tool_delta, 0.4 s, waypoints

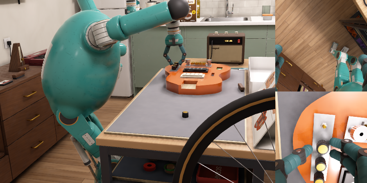R 178 385 1766, 7 100 4, 99 -7 -13, 28, tips 0 -23 146, 12 22 147, -12 22 147. L -46 270 2237, 0 100 0, 50 0 -87, 126, tips 0 75 145, 12 -74 147, -12 -74 147. Base. Camera 1324, -1 29 96, 100 4 0

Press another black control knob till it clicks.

R499514481501496513501t500500500i500501500m500501500 L500500500500500500500 B500500500
